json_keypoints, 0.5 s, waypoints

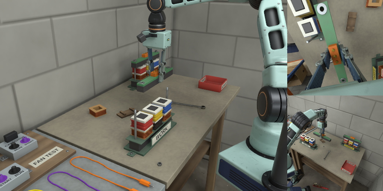R 486 113 172, 0 -1 -100, 91 41 0, 29. Base. Camera -319 717 530, 76 -51 -40, -56 -83 0
{"arm": {"points": [485.6, 114.1, 292.2, 463.2, 103.1, 172.2, 508.2, 123.6, 172.1]}, "base": [0.0, 0.0, 0.000]}

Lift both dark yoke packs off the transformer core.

{"arm": {"points": [610.6, 7.5, 199.8, 602.4, 3.1, 79.8, 621.0, 11.4, 79.9]}, "base": [-0.2, 0.0, 0.000]}
